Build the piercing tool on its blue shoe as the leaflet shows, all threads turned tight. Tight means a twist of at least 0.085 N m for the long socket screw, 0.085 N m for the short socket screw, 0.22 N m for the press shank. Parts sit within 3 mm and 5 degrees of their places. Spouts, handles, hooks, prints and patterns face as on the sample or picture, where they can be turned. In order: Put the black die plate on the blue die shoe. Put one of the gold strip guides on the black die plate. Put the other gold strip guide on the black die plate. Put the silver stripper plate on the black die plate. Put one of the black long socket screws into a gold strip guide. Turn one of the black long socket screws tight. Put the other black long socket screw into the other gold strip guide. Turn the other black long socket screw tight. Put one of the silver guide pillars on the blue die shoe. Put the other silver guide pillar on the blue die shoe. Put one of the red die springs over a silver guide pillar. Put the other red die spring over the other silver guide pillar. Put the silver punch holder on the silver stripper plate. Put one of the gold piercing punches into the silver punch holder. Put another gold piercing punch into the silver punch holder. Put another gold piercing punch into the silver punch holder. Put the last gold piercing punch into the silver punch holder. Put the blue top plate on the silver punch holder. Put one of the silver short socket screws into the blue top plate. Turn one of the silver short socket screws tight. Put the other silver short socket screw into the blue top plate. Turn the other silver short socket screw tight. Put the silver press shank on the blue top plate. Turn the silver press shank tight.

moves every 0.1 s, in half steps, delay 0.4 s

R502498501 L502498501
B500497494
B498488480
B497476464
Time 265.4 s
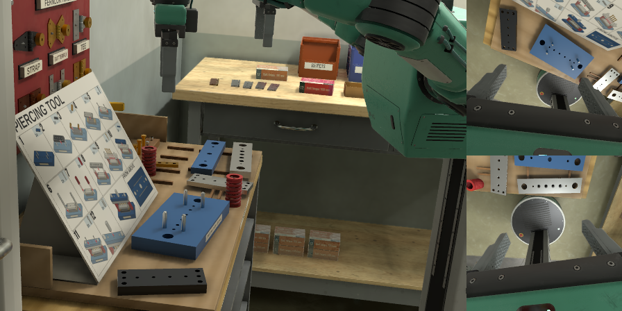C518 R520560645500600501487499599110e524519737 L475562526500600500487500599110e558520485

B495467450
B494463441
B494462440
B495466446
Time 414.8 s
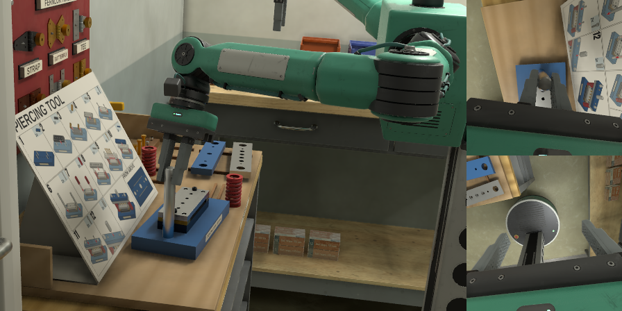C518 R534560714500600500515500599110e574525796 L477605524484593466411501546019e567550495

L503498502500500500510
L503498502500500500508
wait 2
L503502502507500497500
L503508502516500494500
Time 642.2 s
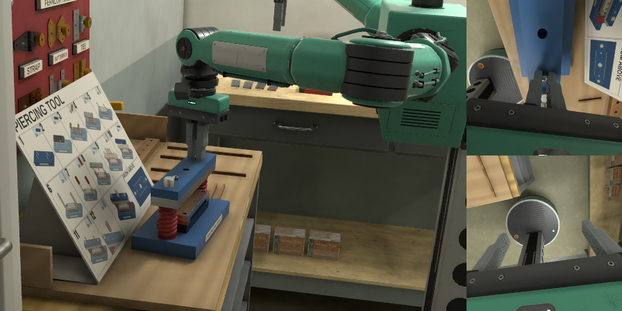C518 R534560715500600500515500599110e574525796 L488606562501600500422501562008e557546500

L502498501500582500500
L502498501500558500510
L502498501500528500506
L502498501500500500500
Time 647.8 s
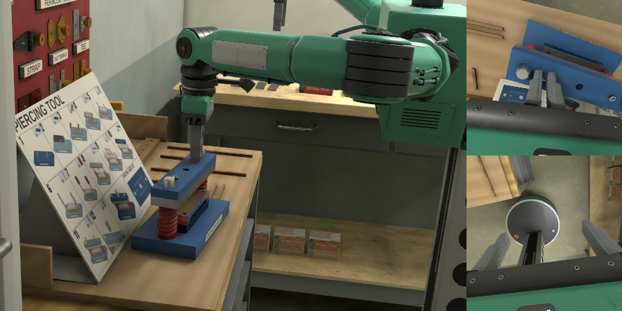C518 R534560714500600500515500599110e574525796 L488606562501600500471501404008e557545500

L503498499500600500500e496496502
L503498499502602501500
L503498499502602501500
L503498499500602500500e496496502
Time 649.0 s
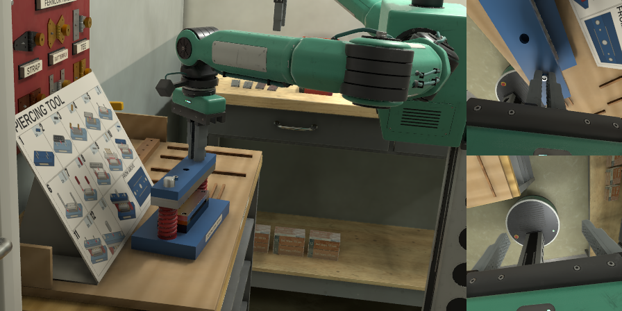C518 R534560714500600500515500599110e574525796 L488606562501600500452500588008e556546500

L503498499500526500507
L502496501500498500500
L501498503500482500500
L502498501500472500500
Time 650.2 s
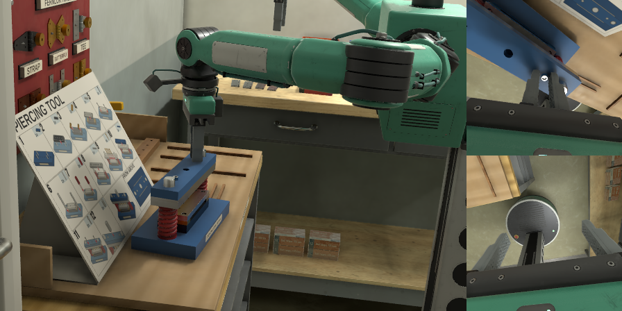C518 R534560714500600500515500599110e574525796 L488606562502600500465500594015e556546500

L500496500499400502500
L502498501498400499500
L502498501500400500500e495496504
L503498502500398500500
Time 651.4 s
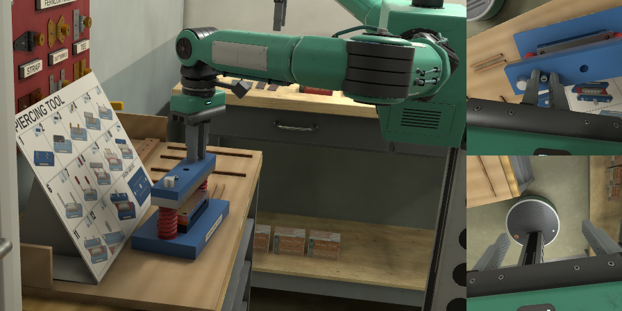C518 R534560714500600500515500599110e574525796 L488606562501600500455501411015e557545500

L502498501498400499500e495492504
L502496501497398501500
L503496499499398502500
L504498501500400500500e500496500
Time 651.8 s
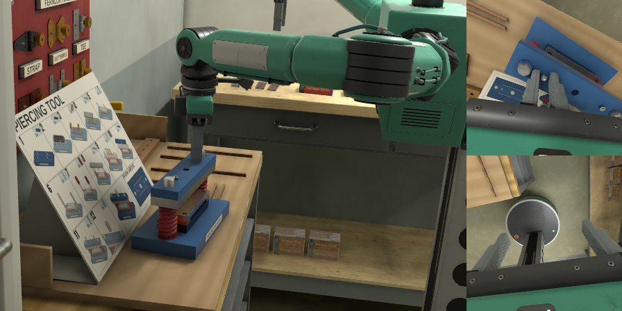C518 R534560714500600500515500599110e574525796 L488606562501600501530501404015e557545500

L503498499500400500500
L502498501498402499500
L502498501498420499500
L502498501500440500500e494492505
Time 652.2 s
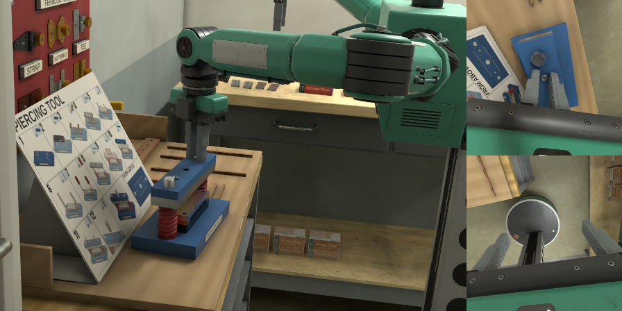C518 R534560715500600500515500599110e574525796 L488606562500600501588500452015e557544500

L502498501500468500500
L502496501500490500500
hold
hold
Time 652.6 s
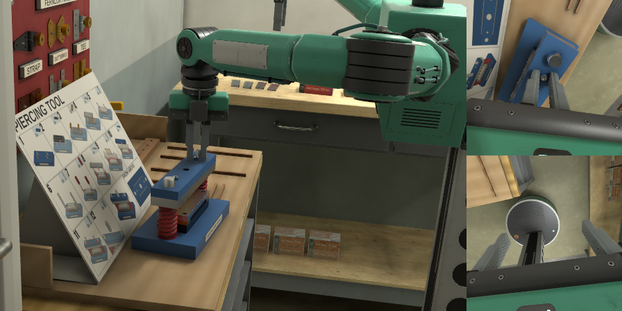C518 R534560714500600500515500599110e574525796 L488606562501600500599499517015e557543500

L503498499500510500485
L504498501500522500500
L503500502500540500500
L502500501502560501500
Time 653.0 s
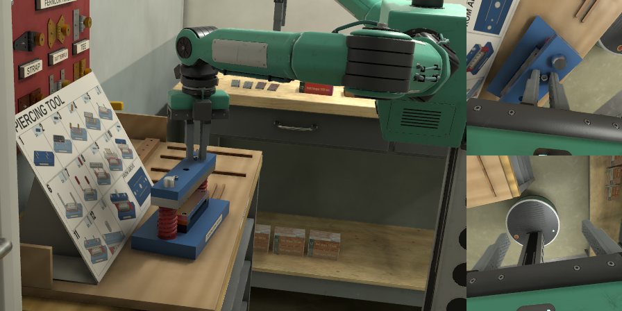C518 R534560714500600500515500599110e574525796 L488606562501600500597499526015e557543501

L502498501502578501500
L502498501499592502500e496496502
L502498501499600502500
L503498502502602501500
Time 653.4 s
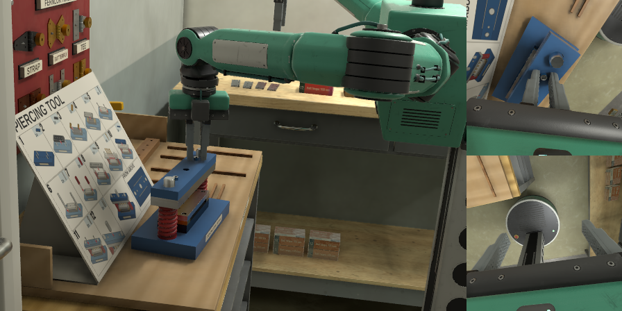C518 R534560714500600500515500599110e574525796 L488606562501600500600499502015e557544500

L503498502502602501500
L503498502502602501500e495498504
L504498501502602501500
L504498501502602501500
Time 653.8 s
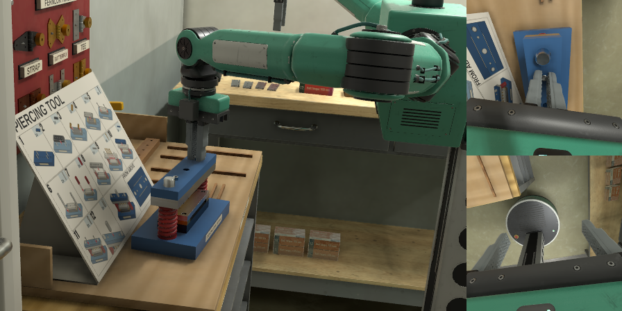C518 R534560714500600500515500599110e574525796 L488606562501600500577499437008e557544500

L504498501501602498500e496496502
L504498501501602498500
L504498501503602499500
L503498499503602499500
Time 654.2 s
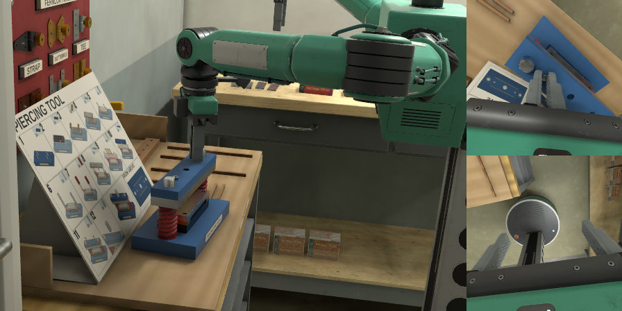C518 R534560714500600500515500599110e574525796 L487606562500600500510500401008e557545500

L503498499502602501500e495496504
L503498499500602500500
L503498499500602500500
L503498499500602500500
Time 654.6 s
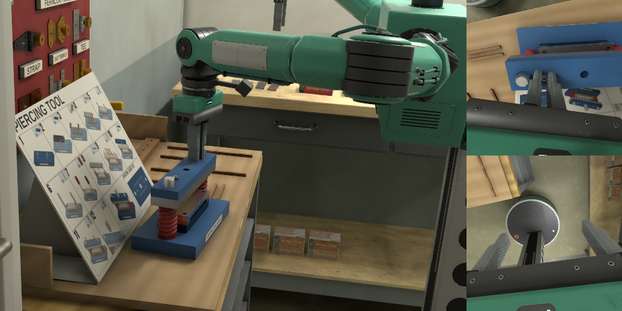C518 R534560715500600500515500599110e574525796 L488606562501600501437501423008e557545500

L503498499502602501500
L503498499502602501500e495498504
L503498499500602500500
L503498499500602500500
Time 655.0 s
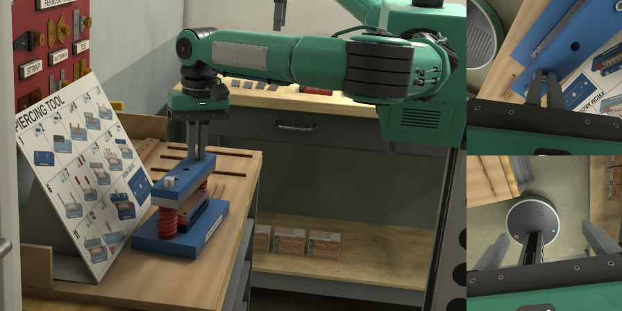C518 R534560715500600500515500599110e574525796 L488606562501600500401501489008e556545500

L503498499500602500500
L503498499502602501500e495498504
L503498499500496500500
hold
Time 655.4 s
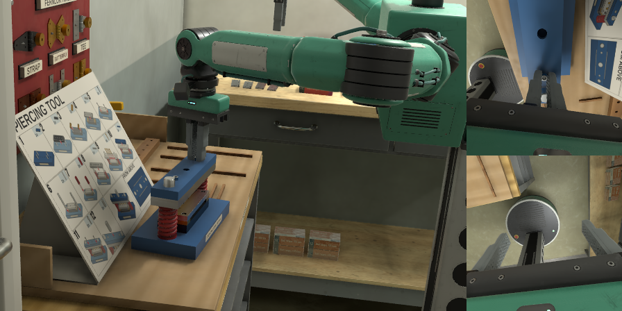C518 R534560715500600500515500599110e574525796 L488606562501600500422501563008e556546500

hold
hold
hold
L503498499498494499510
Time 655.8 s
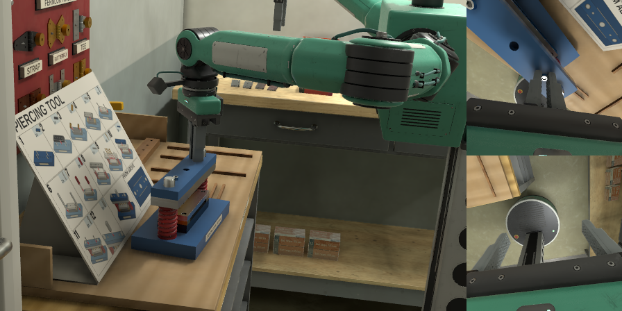C518 R534560714500600500515500599110e574525796 L488606562501600500443500582008e557546500

L503498499498486499506
L502498501500480500500
L502498501500474500500
L503498502499458502500
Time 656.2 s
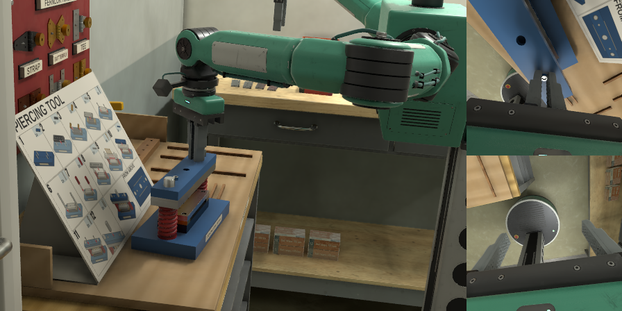C518 R534560714500600500515500599110e574525796 L488606562502600500441501580013e556546500

L503496502497442501500
L502496501498428499500
L502498501500418500500
L502498501500412500500e500494500
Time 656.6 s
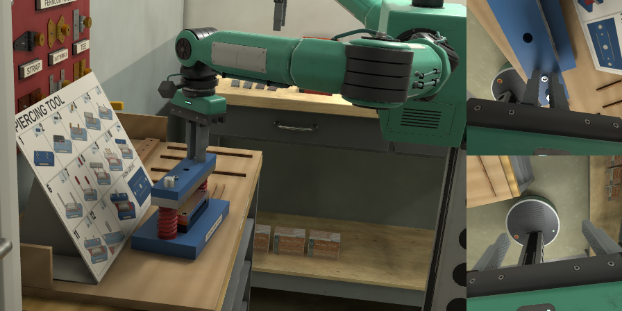C518 R534560714500600500515500599110e574525796 L488606562501600500424501565014e556546500

L503498499498414499500
L502498501498426499500
L503500502500444500500
L503498502499468502500
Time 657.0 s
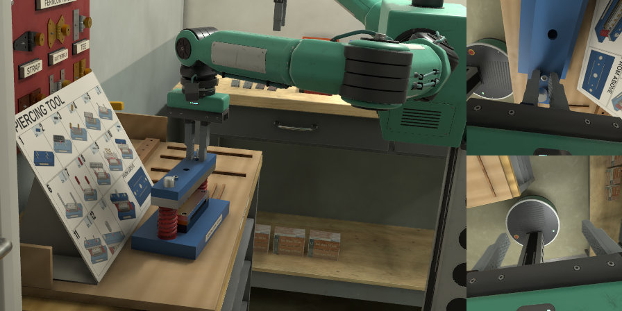C518 R534560714500600500515500599110e574525796 L488606562502600500401502510014e556546500

hold
hold
hold
L500496500499510502486
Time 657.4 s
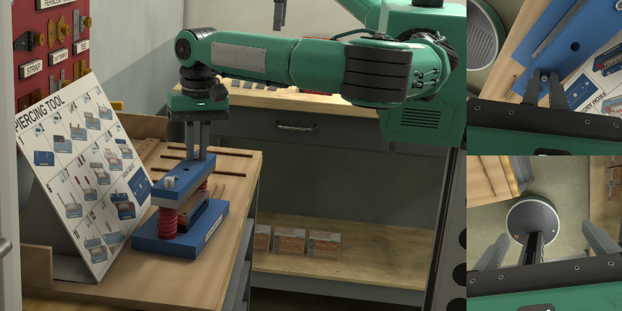C518 R534560714500600500515500599110e574525796 L488606562502600500405502467014e556546500

L500494500501526503500
L502496501501556503500
L503496499500584500500e500494500
L503496499500596500500
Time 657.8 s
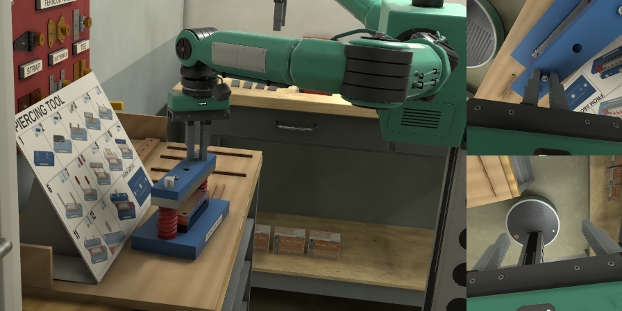C518 R534560714500600500515500599110e574525796 L488606562502600500405501470010e556546500

L502496501500600500500
L502496501500600500500
L502496501500600500500e496496502
L502496501500602500500
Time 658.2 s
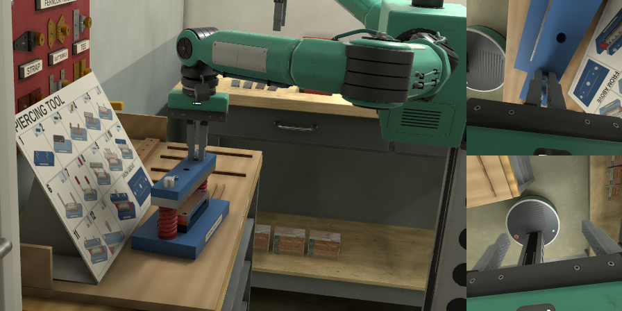C518 R534560714500600500515500599110e574525796 L488606562501600500403501525008e557546500

L503496502500602500500
L504496501500602500500
L503496499500602500500e496498502
L503496499500600500500
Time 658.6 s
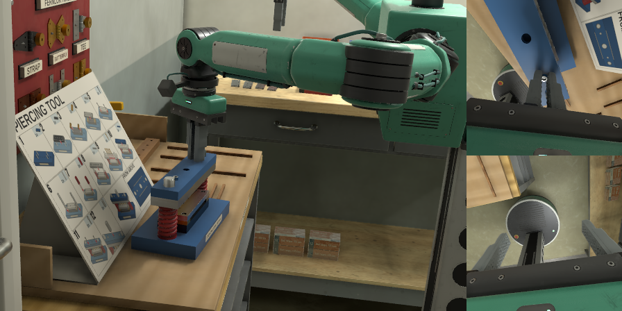C518 R534560714500600500515500599110e574525796 L487606562501600500448501585008e556546500

L502496501500596500510
L503498499500566500507
L503498499500534500500
L502498501500520500500
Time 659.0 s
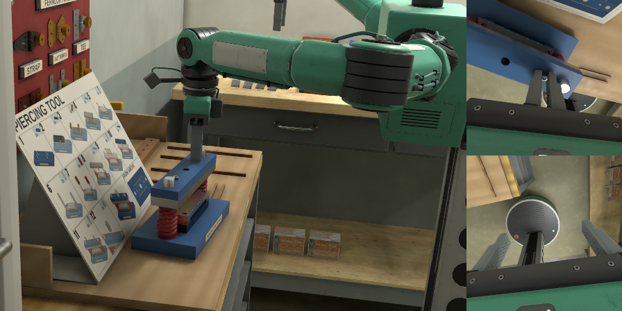C518 R534560714500600500515500599110e574525796 L488606562500600500521500598008e557547500

L503498502500514500500e495494504
L503498502500508500500
hold
hold
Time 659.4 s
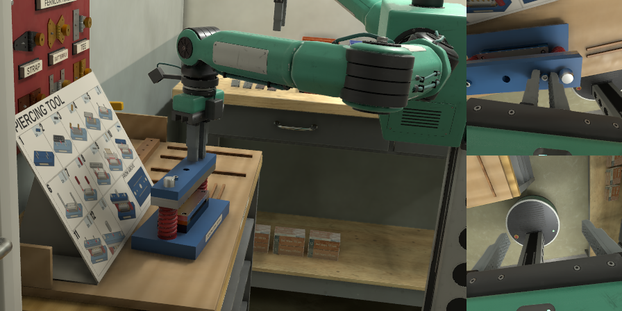C518 R534560714500600500515500599110e574525796 L487606562500600500554500584015e557548500

L503486499
L499474504
L487472520502498504500
L471476543504494508503
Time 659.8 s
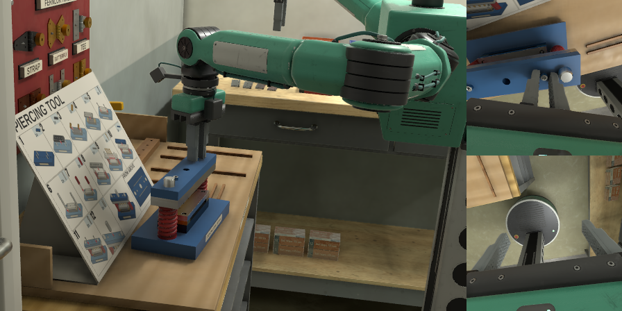C518 R534560714500600500515500599110e574525796 L488606562500600500557500582015e557547500

L455484566507494512500
L445492581508494513505e436472544
L441500590508496513500e432472550
L442502593508496513507e432480553
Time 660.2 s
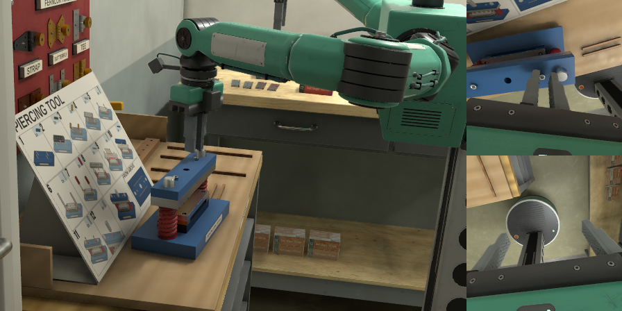C518 R534560714500600500515500599110e574525796 L484601567498600502555500584018e553545502

L442508593510498514500e433488556
L443510592509500516507e437492557
L443514592509500516500e442494557
L442518593510502517500
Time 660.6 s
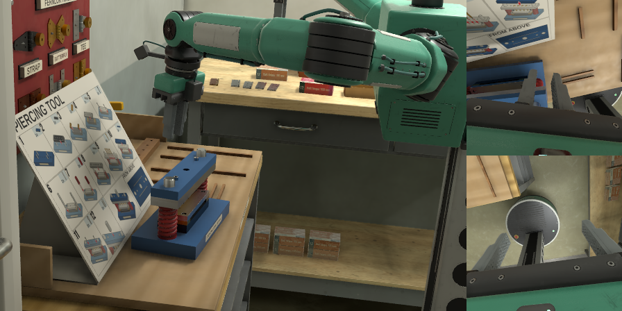C518 R534560715500600500515500599110e574525796 L471601586488599507552500586030e539539512

L438516588510504517500
L434516586510504517500
L431514584509504516500
L429514583510506514503
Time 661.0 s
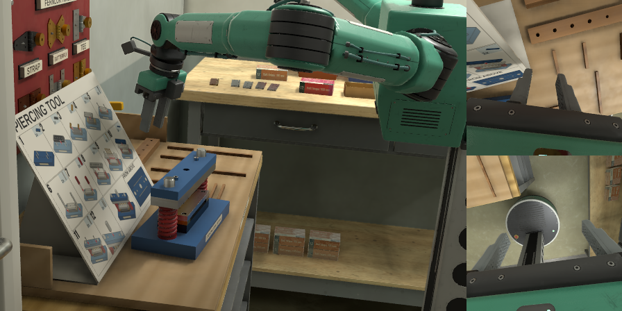C518 R534560715500600500515500599110e574525796 L457604606478596514552500585037e526538525

L428512581510508514500e455516573
L430512578508508513500
L439514565507506512500
L451516551507504512500
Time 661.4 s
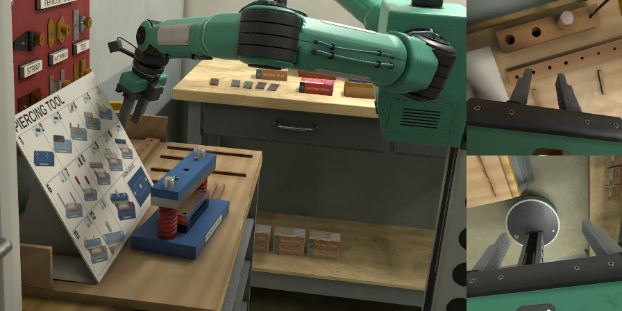C518 R534560715500600500515500599110e574525796 L442608625468592522555499583040e515542539

L470518530506504509500
L487518513
L496510502502502504500
hold
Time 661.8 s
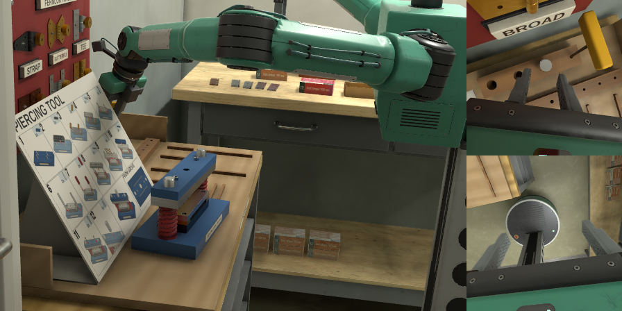C518 R534560715500600500515500599110e574525796 L428612640462588528559500581040e507546553

L502498497
hold
hold
hold
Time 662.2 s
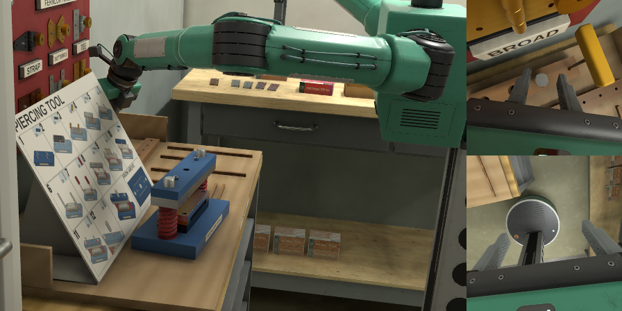C518 R534560715500600500515500599110e574525796 L426614642460587530561500580040e507548555

hold
L502498497
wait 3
L503508499
L503520499
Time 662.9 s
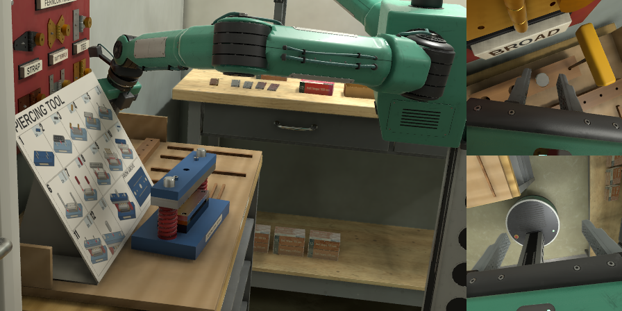C518 R534560715500600500515500599110e574525796 L426615641460587530561500580040e507548554

L503532499
L502538501
L503530499
L503518499
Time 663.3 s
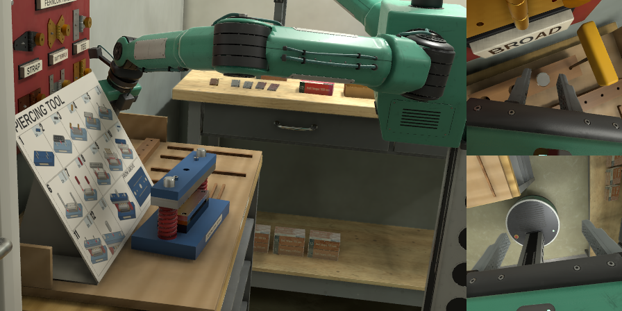C518 R534560715500600500515500599110e574525796 L426617641460587530561500580040e507549554

L501508498
hold
hold
L503498499500500500460
